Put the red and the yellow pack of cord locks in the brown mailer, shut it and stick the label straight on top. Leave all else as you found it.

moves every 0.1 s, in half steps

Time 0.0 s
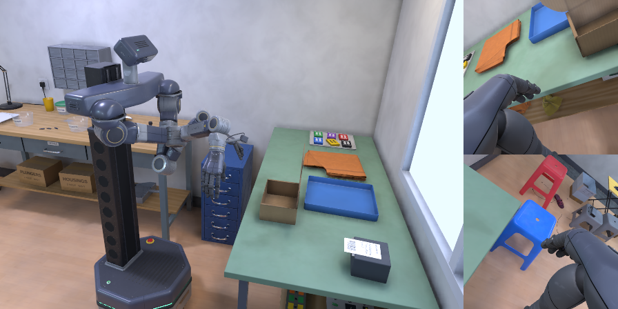C524 R494660537509599505476507403096t515488623i521606624m504606625r487607622l472604602e441638609 L502670626505599491400505495096t515512623i521394624m504394625r487393622l472396602e425679619

R497498499t500501500i500499500m500499500r500499500 L498498501t500499500i500501500m500501500r500501500
R485500488497498499500t500503501i500498501r500497500l500498501 L505500511
R468502468496494500500t500514503i500492502m500494500r500495500l500496502 L515504526502500499500t500498501i500502501m500502500r500503500l500502501
R450506451493488500500t500504501i500497501m500499500 L524506544503500501500m500502500r500502500
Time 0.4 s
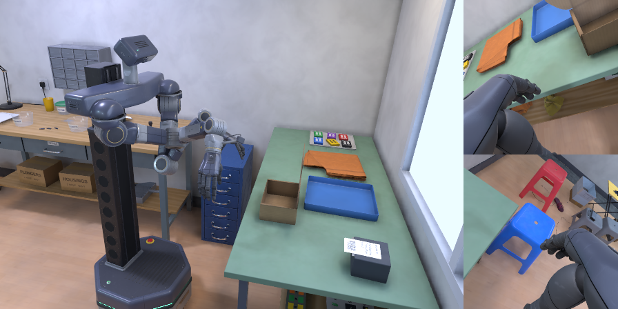C524 R489661532509600503480505402091t515496625i521600626m504603625r488602622l472601604e441640609 L505671631505600492400505495096t515510623i521396625m504395625r488396622l472397603e427679619

R436508437491486501500t500507501i500496501m500499500r500495500l500497502e491526497 L532508560503500501500t500498501i500502501m500503500r500503500l500502501
R430508431491484501500t500499499i500498499m500496500l500501500 L537508569504498500500
R427506428490484499500t500506501i500496501m500497500r500496500l500497502 L538510571506498501500t500498500m500501500r500501500l500498499
R426506429488484500500t500517501i500491501m500494500r500497500l500496502 L540510569506498501500t500496501i500501500r500502500l500502501
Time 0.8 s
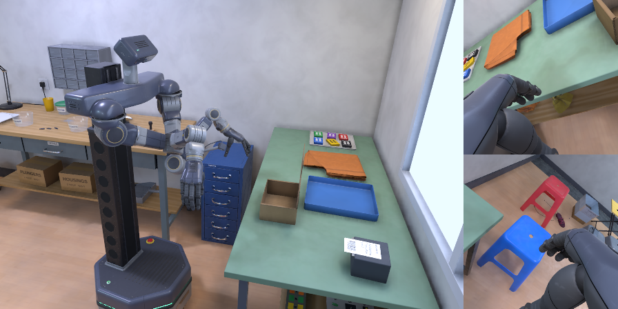C524 R474662516509600497492498400084t515500625i521597626m504600625r488598622l472599605e439646607 L513673646504600495400504495096t515509624i521398625m504398625r488398622l472397603e439677618

R426508429489484502500t500500499i500499500m500499500r500497500e505520478 L540510569t500487503i500505502m500503501r500504500l500504502e560486504
R427508428489486502500t500505500i500497500m500497500r500497500l501497501e512514474 L538508571504500500500t500497501i500503500m500501500l500502501e559486507
R428508429488486500500t500494499i500503499m500496500r500496500l501497501 L538508571504500500500t500490502i500505501m500504500r500503500l500503502e559488514
R427508431488484500500t500500499i500499499m500495500r500495500 L538510571504498500500t500504498i500501499r500502500l500499499e558488520
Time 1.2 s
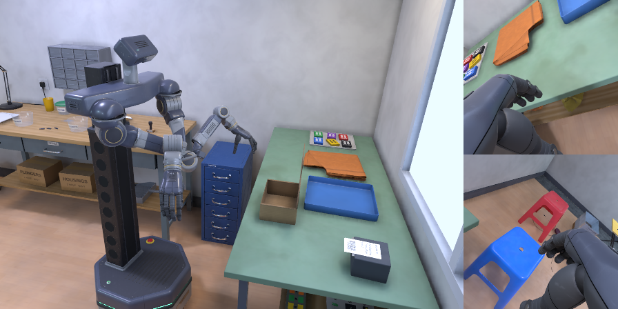C524 R458664500509599490504490401076t515504625i521594626m504595625r488593622l473594607e442650601 L522676662503600498400503494082t515499626i521403626m504401625r488402622l472401605e453674621

R426506429489484502500i500498499m500495500r500495500l500496502 L538510571506498501500t500503498i500502499m500505500r500502500l501500500e556488524
R427506428491484501500t500501499m500495500r500495500l500495502 L540508569506498501500t500504498i500502499m500504500r500502500l501500500e553486528
R427508428490484499500t500504500i500496500m500495500r500496500l500495502 L540508569504498500500t500499500i500501500m500501500r500504500l500504502e552484529
R426508429488484500500t500505500i500495500m500495500r500495500l500495501 L538510571506500498500t500486501i500507501m500504500l500505503e548486531
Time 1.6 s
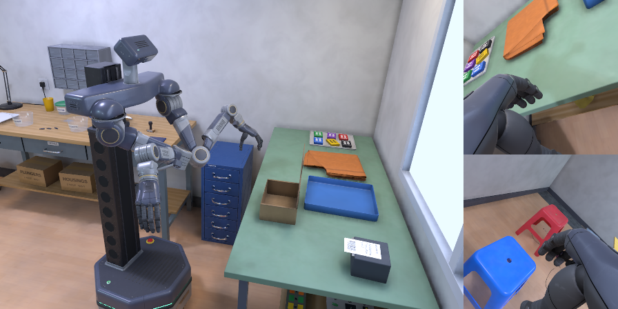C524 R442666484510598484516483403069t515506624i521590625m504589625r488587622l473589609e448653586 L532678678502600502400502493082t515501625i521405625m504404625r488405621l472403606e466670627

R427508431488484500500t500505500i500494500m500495500r500496500l500496500 L538510571506500498500t500496500i500503500r500503500l499500500
R428508429488484500500t500504500i500495500m500495500r500495500l500497500 L540508569504498500500i500502500m500504500r500502500l500502501
R427508428488484500500t500504500i500495500m500495500r500496500l500497500 L537508569504498500500t500499500i500501500r500503500l500504502
R427508428488484500500t500504500i500495500m500495500r500495500l500496500 L538510571504498500500t500487500i500507500m500504500
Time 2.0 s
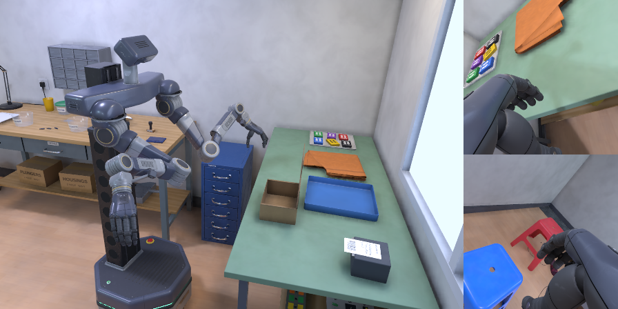C524 R426668467512597478528475407057t515511624i521583625m504583625r488582622l473584609e449658562 L541681694502600505400502493071t515495625i521410626m504409625r488409621l472407608e476667636

R426508429491484501500t500504500i500495500m500495500r500496500l500496500 L538510571506500501500t500497500i500502500m500501500r500504500l500504501
R426508429491484501500t500504500i500495500m500495500r500495500l500496500e470502391 L538508571506500501500t500488499i500506500m500505499e536476541
R426508429488484500500t500504500i500495500m500495500r500496500l500496500e463496398 L539508568504498500500t500504499i500499500m500501500r500501500l500502501e533474540
R433506436488486500500t500504500i500495500m500495500r500495500l500496500e460496412 L533508559504498500500t500502500i500501500m500501500r500501500e525480539
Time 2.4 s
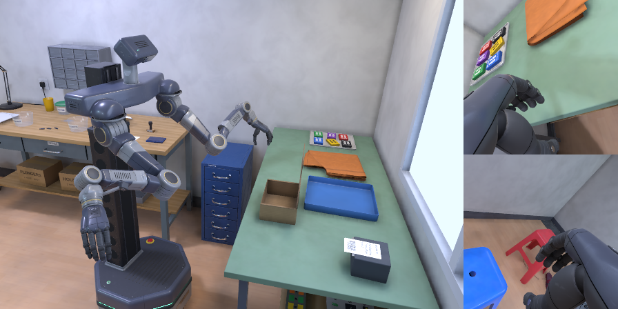C524 R410670451514595472540469414046t515516624i521577625m504577625r488576622l473578609e442659536 L550683709500600508400501492060t515488625i521414626m504412625r488411621l472410609e485661646

R445504447490490499500t500504500i500495500m500495500l500496500 L526506548t500507500i500499500m500501501
R465502468494494499500t500504500 L515504531503500498500m500501500
R485500488t500507499i500496499
R496500498t501515497i500492498m500496499
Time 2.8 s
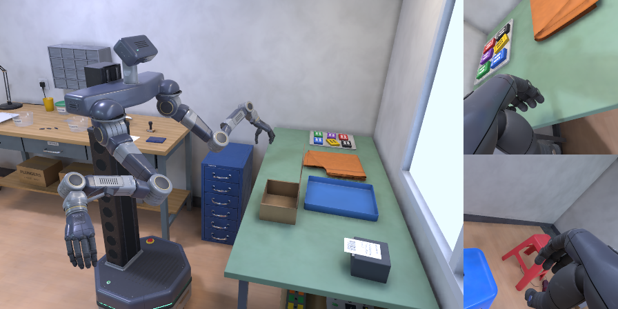C524 R404671445516594470543466416034t515523624i521571625m504572625r488573622l473575609e436658526 L552684715501600510400502492064t515493625i521414626m504413625r488412621l472411609e487659651

Rt500502500i500498500m500499500 L500498500
Rt500496501i500503501m500501500
hold
hold
Rt500498500
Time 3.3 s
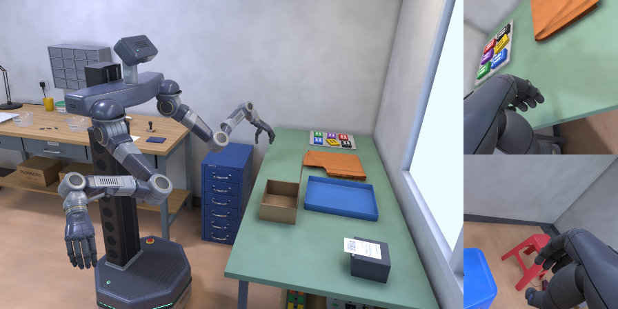C524 R404671445515594470543466416036t515521624i521572625m504573625r488573622l473575609e436658526 L553684715501599510400502492065t515493625i521414626m504413625r488412621l472411609e487659651

R498498501 L497498499
hold
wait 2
Le494510509
Le485526524
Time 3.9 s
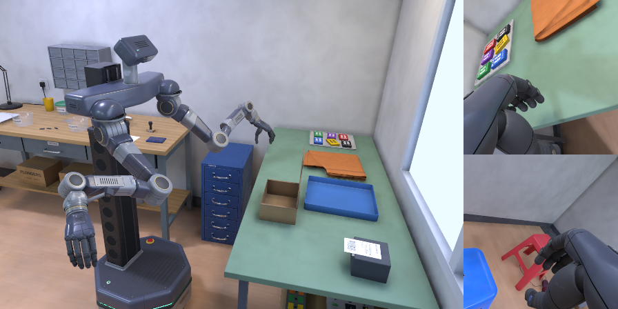C524 R404671445515594470543466416037t515521624i521572625m504573625r488573622l473575609e436658526 L553683715501599510400502492065t515493625i521414626m504413625r488412621l472411609e487660652

Le477534534
L497498502e474532538
Le474530538
L498500501e475526540
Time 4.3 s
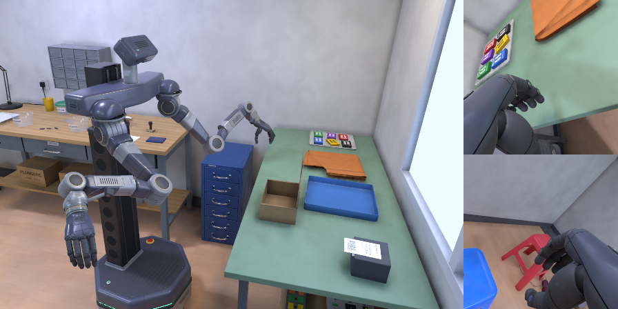C524 R404671445516594470543466416037t515521624i521572625m504573625r488573622l473575609e436658526 L552683715501599510400502492065t515493625i521414626m504413625r488412621l472411609e481668660

R498500501 Le475524540
Le477520538
Le477516538
Le478514540
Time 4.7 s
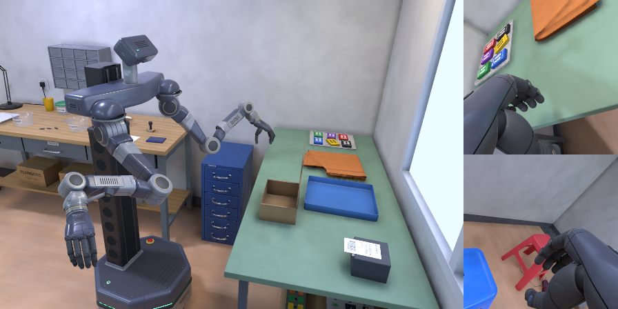C524 R404671445515594470543466416037t515521624i521572625m504573625r488573622l473575609e436658526 L552683715501599510400502492065t515493625i521414626m504413625r488412621l472411609e476672669

Le483510530
hold
hold
hold
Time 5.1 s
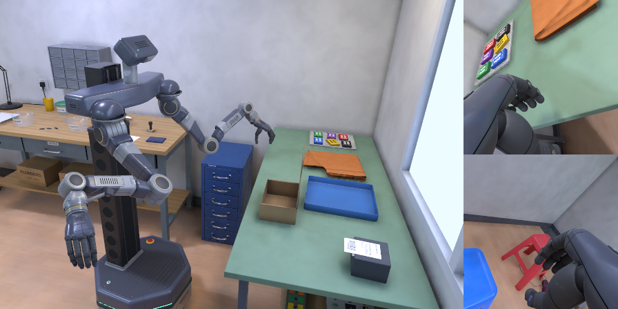C524 R404671445515594470543466416037t515521624i521572625m504573625r488573622l473575609e436658526 L552684715501599510400502492065t515493625i521414626m504413625r488412621l472411609e474673673

Re495508503
Re475534509
Re457554514
Re448558515
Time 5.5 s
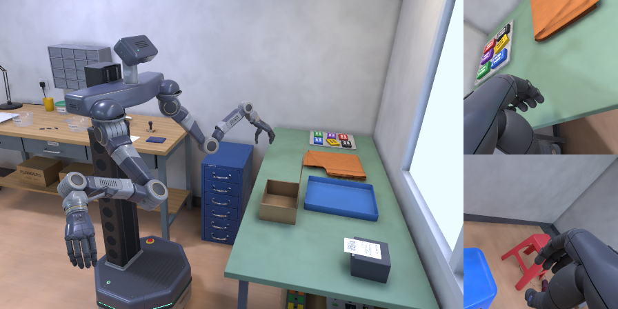C524 R404670445515594470543466416037t515521624i521572625m504573625r488573622l473575609e430665528 L552684715501599510400502492065t515493625i521414626m504413625r488412621l472411609e474673673

Re443554515
Re442548513
Re442542513
Re442536513
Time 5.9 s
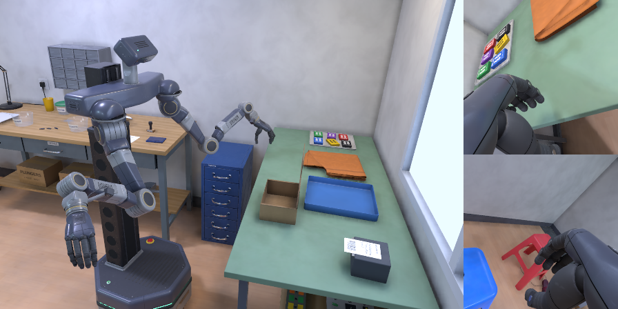C524 R404671445515594470543466416037t515521624i521572625m504573625r488573622l473575609e418676531 L552683715501599510400502492065t515493625i521414626m504413625r488412621l472411609e474674673

Re443530511
Re444526510
Re448522507
Re450518508
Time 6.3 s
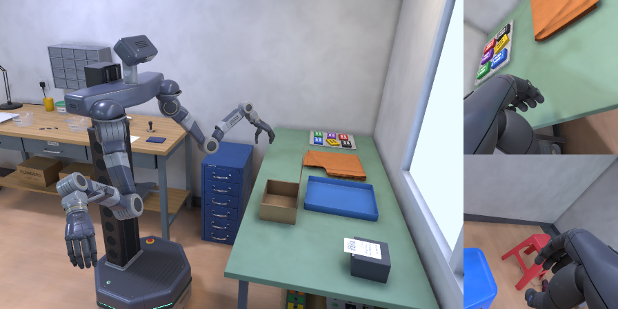C524 R404671445515594470543466416037t515521624i521572625m504573625r488573622l473575609e405682533 L552684715501599510400502492065t515493625i521414626m504413625r488412621l472411609e474673673

Re455514508
hold
hold
hold
hold
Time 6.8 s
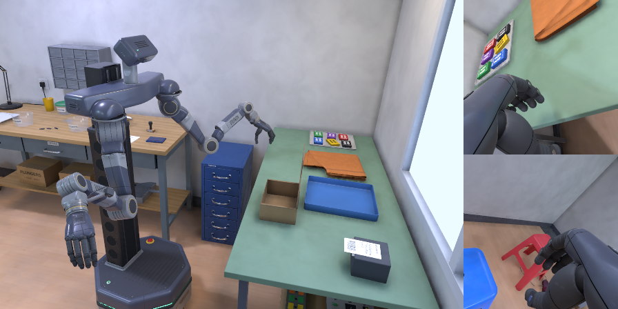C524 R404671445516594470543466416037t515521624i521572625m504573625r488573622l473575609e400684534 L552683715501599510400502492065t515493625i521414626m504413625r488412621l472411609e474673673

R498492501e496494500 L497492499e500494500
R498478501e496480500 L497478499e500478500
R496462500e499464498 L498462501e501464502
R496452500e501456494 L498452501e504456502
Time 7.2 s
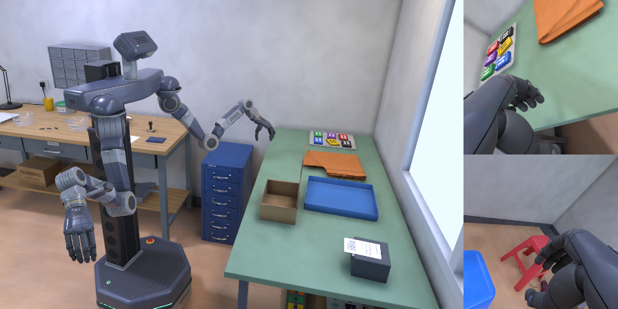C524 R404664445516594470543466416037t515521624i521572625m504573625r488573622l473575609e399679533 L552677715501599510400502492065t515493625i521414626m504413625r488412621l472411609e474669673

R498452501e501456494 L498450501e504456502
R498458501e502460499 L498458501e503458501
R498472501e500464507 L498472501e496464498
R498488501e498482508 L497488499
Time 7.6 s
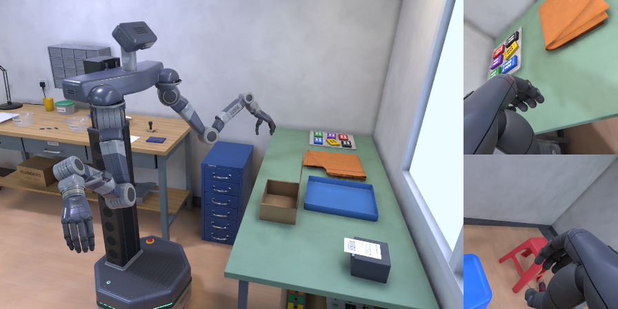C524 R404656445515594470543466416037t515521624i521572625m504573625r488573622l473575609e399670533 L552669715501599510400502492065t515493625i521414626m504413625r488412621l472411609e474660673

hold
hold
hold
hold
L498498501
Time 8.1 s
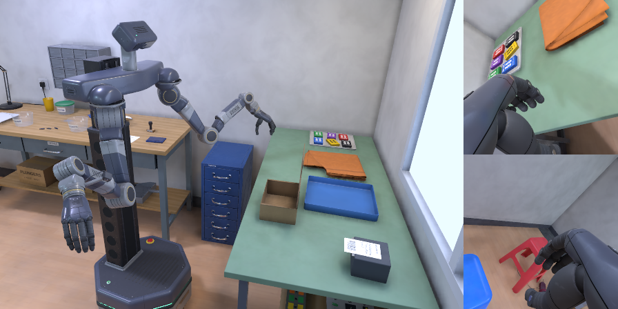C524 R404657445515594470543466416037t515521624i521572625m504573625r488573622l473575609e399670534 L552670715501599510400502492065t515493625i521414626m504413625r488412621l472411609e474660673

B504503500
B510508501
B516514501
R507498503 B522519502
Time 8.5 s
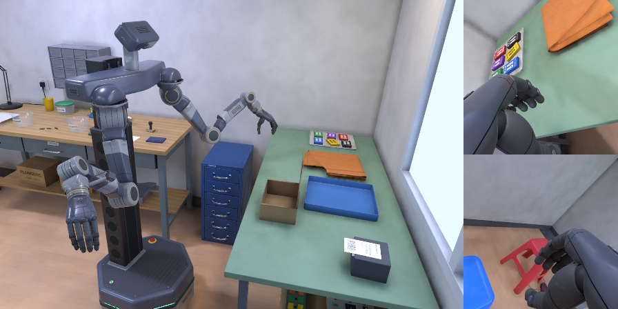C524 R409657446516594470543466416037t515521624i521572625m504573625r488573622l473575609e404670535 L556669716501599510400502492065t515493625i521414626m504413625r488412621l472411609e478660674

B529523502
B534528502
B538532502
B542535503
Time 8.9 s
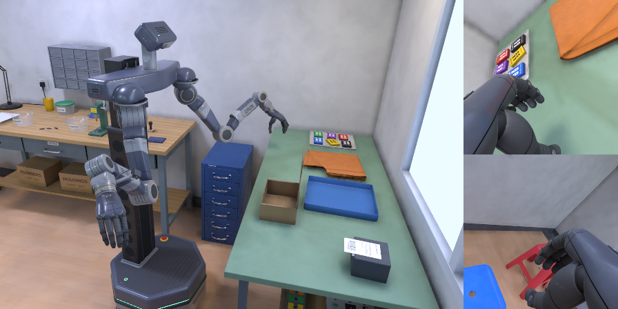C524 R429657452516594470544466417037t515521624i521572625m504573625r488573622l473575609e423670541 L575669723501599510400502491065t515493625i521414626m504413625r488412621l472411609e496660680

B545538504
B548540504
B551542503
B552543503
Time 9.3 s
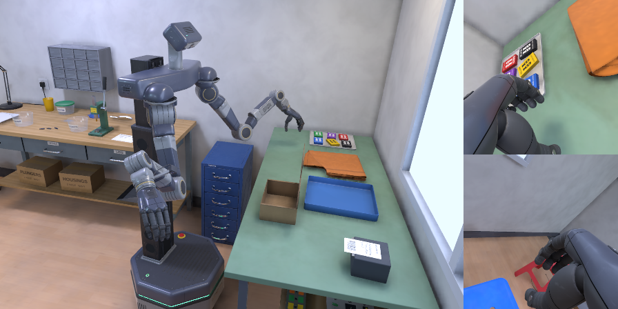C524 R457657461516594470544466417037t515521624i521572625m504573625r488573622l473575609e450670549 L600669734501599510400502490065t515493625i521414626m504413625r488412621l472411609e522660690

B553544504
B552543504
B551543504
B550541503
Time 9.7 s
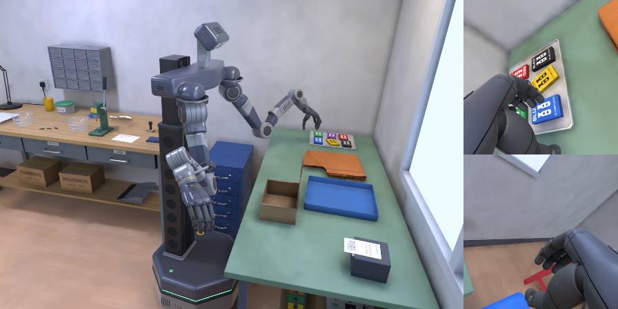C524 R489657471516594470546466418037t515521624i521572625m504573625r488573622l473575609e480670559 L628670745501599510401502489065t515493625i521414626m504413625r488412621l472411609e551660701

B548539503
B544536503
B540534503
B535530503
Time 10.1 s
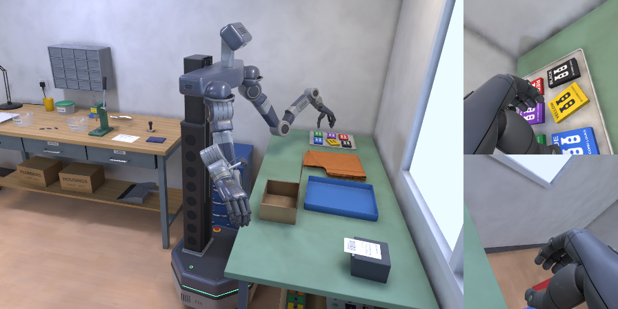C524 R515657480517594470546466418037t515521624i521572625m504573625r488573622l473575609e506670568 L652670755500599510401502488065t515493625i521414626m504413625r488412621l472411609e575660710

B530525502
B525520502
B519516501
B513511501
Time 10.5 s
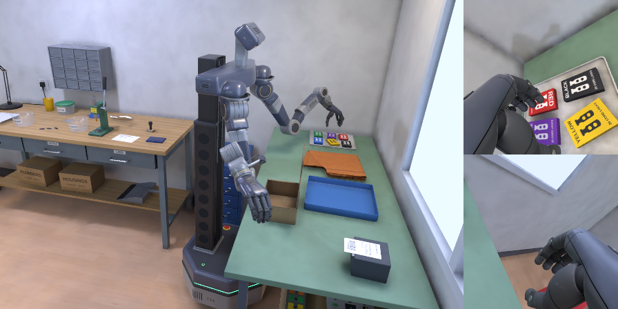C524 R530656485517594470547466418037t515521624i521572625m504573625r488573622l473575609e521670573 L666670761500599510401502488065t515493625i521414626m504413625r488412621l472411609e589660715

B507506501
hold
hold
hold
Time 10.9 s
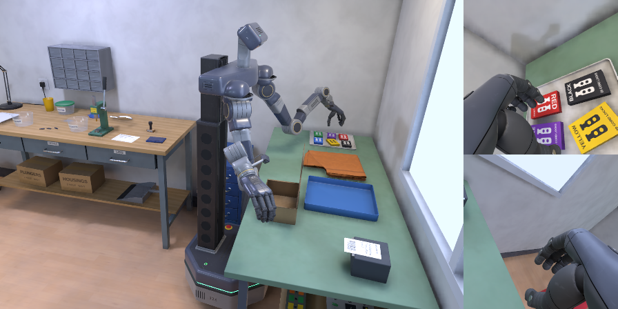C524 R532656486517594470547466419037t515521624i521572625m504573625r488573622l473575609e523670574 L667669762501599510401502487065t515493625i521414626m504413625r488412621l472411609e591660716

hold
hold
hold
hold
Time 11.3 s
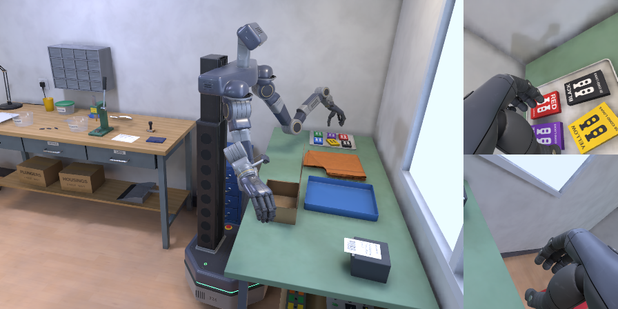C524 R533657486517594470547466419037t515521624i521572625m504573625r488573622l473575609e523670574 L667670762500599510401502487065t515493625i521414626m504413625r488412621l472411609e591660716

hold
L495518492
L493540481
L491552475500498500500
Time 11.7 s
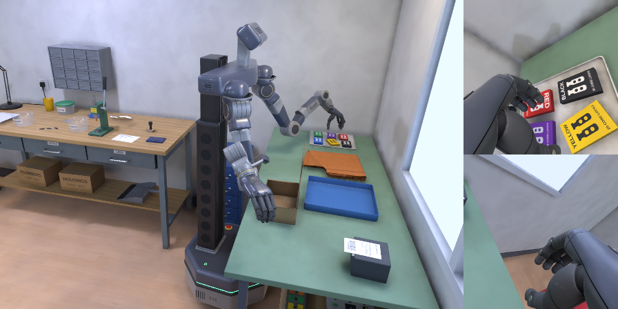C524 R533657486517594470547466419037t515521624i521572625m504573625r488573622l473575609e523670574 L667675759500599510401502487065t515493625i521414626m504413625r488412621l472411609e588662714

L492556472499498498500
L490556473497498499500
L492552477
L495544484
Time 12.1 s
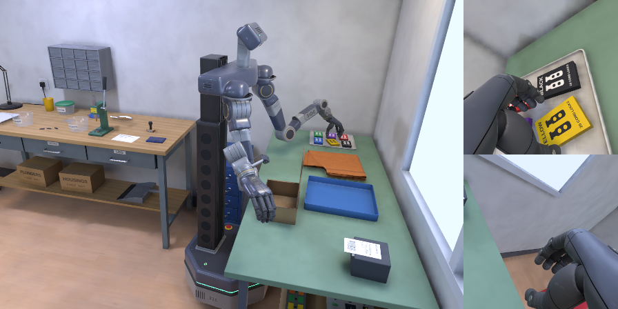C524 R533657486517594470547466419037t515521624i521572625m504573625r488573622l473575609e523670574 L665686754500600509401502486065t515493625i521414626m504413625r488412621l472411609e581667710

L496536493
L496530498
L497524499
L498514501
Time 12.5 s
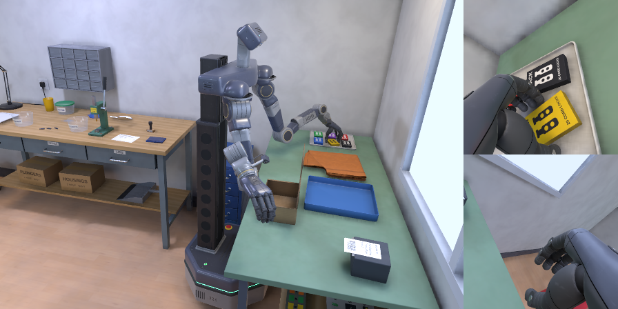C524 R533657486517594470547466419037t515521624i521572625m504573625r488573622l473575609e523670574 L665694753501600509401502486065t515493625i521414626m504413625r488412621l472411609e578669709

hold
hold
Lt500497500i500503500m500504500r500504500l500502500
Lt500490500i500510500m500511500r500511500l500510500
Lt500496500i500501500m500501500r500505500l500505500
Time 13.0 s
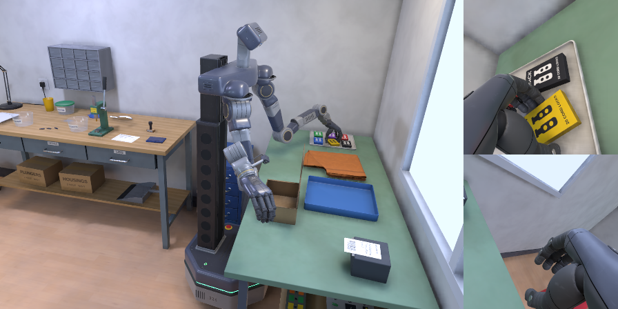C524 R533657486517594470547466419037t515521624i521572625m504573625r488573622l473575609e523670574 L665694753500600509401502486057t515490625i521417626m504417625r488417622l472416610e578669709

Li500501500m500502500r500502500l500500499
Lt500498500i500502500m500501500r500505500l500504500
Lt500491499i500507499m500505499r500504500l500504500
Lt501484498i500510499m500506499
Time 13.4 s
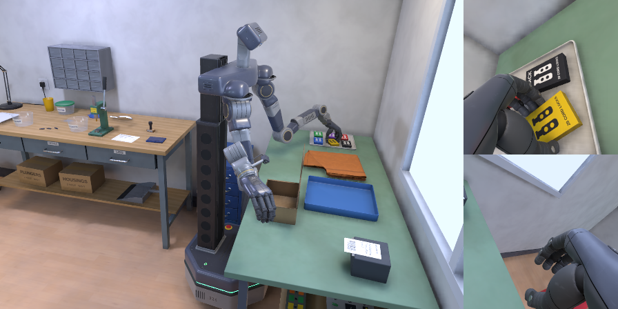C524 R533657486517594470547466419037t515521624i521572625m504573625r488573622l473575609e523670574 L665694753500600509401502486052t515487625i521420626m504420625r488422622l472421609e578669709

Lt501483498r500502500l500502500
Lt501482497i500510498m500506499l500504500
Lt500483497m500507499r500503500
Li500511498
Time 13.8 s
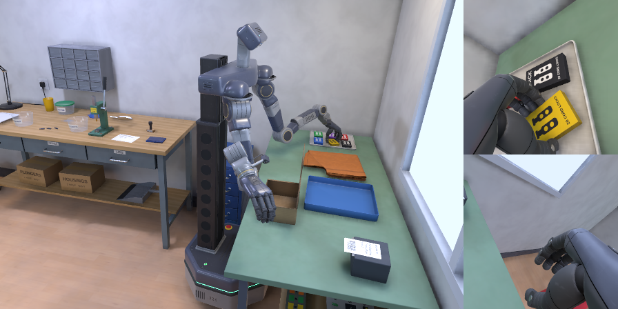C524 R533657486517594470547466419037t515521624i521572625m504573625r488573622l473575609e523670574 L665694753500600509401502486049t516485624i521421625m504421625r488423622l472425609e578669709

Li500510499
hold
Rt500503500i500497500m500497500r500497500l500497500 L500494500
Rt500507499m500498499 L500474500
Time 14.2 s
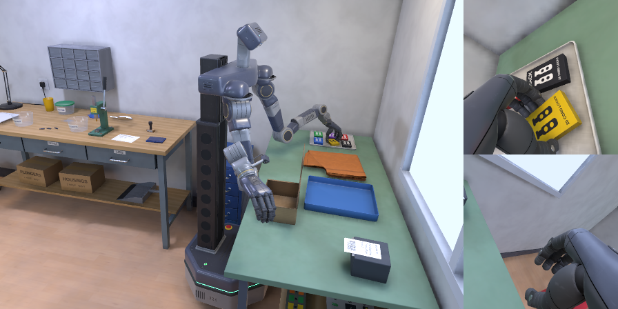C524 R533657486517594470547466419036t515521624i521572625m504572625r488573622l473575609e523670574 L665694753500600509401502486049t516486624i521421625m504421625r488423622l472425609e578669709

Rt500502500i500498500m500498500 L497450499
Rt500507499i500496499m500498500 L495436496
Rt500498501i500499500m500501501 L491434489500504500500
Ri500501500m500500501 L474452467501514497500
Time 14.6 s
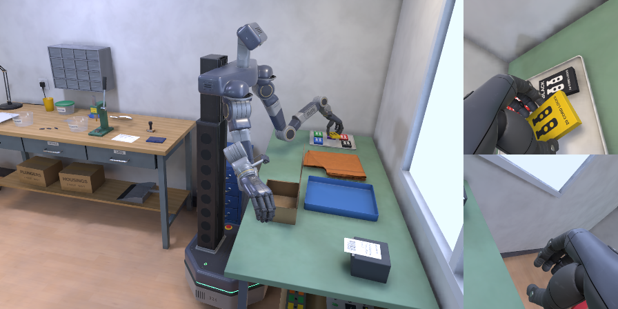C524 R533657486517594470547466419028t515526624i521568625m504570625r488570622l473572609e523670574 L663680751501600509401502489049t516485624i521421625m504421625r488424622l472425609e581667710

L456472443501524497500
Rt500499500m500499500 L444486427501530497500
L438492419500534496500
L437496417498534497500r500503499
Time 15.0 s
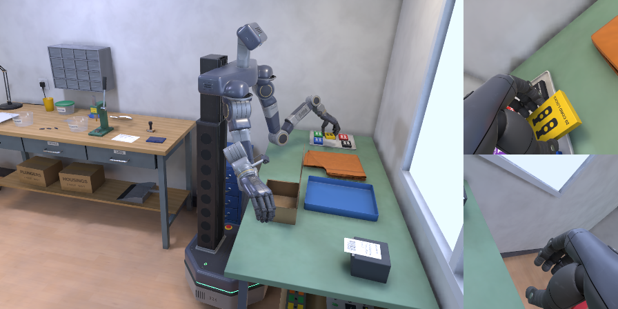C524 R532657486517594470547466418031t515524624i521570625m504570626r488570622l473572609e523670574 L651677734507599509401506512049t516485624i521421625m504421625r488424622l472425609e571672706

L436496420499534498500
L438494419501534497500
L437494417500534496500
L437494417499536498500
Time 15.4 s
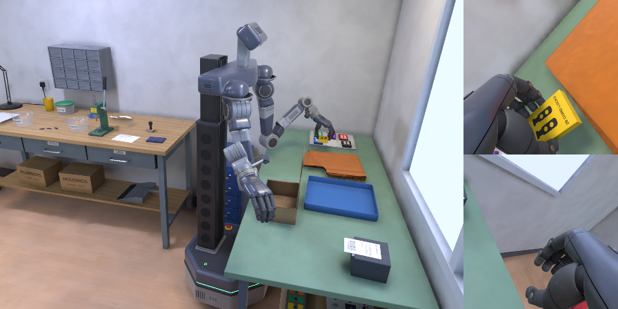C524 R533657486517594470547466419031t515524624i521570625m504570626r488570622l473572609e523670574 L638676716512599507407508537049t516485624i521421625m504421625r488426621l472425609e558676702

L438494419499534498500
L438496419498534497500
L436496420500534496500
L436494420501534497500
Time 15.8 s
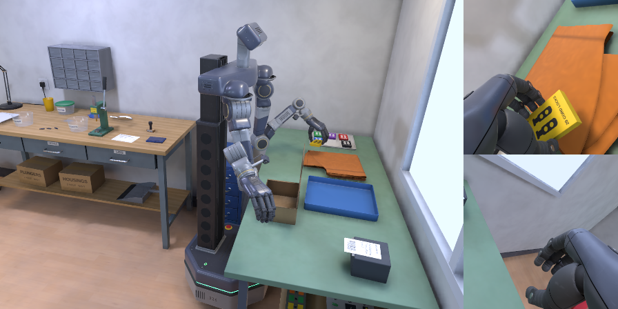C524 R533657485517594470547466418031t515524624i521570625m504570626r488570622l473572609e523670574 L624674697516599504420510560049t515485624i521421625m504421625r488426621l472425609e545677701

L438494419499534498500
L439494420499534498500
L439494420498534497500
L440494422500532496500
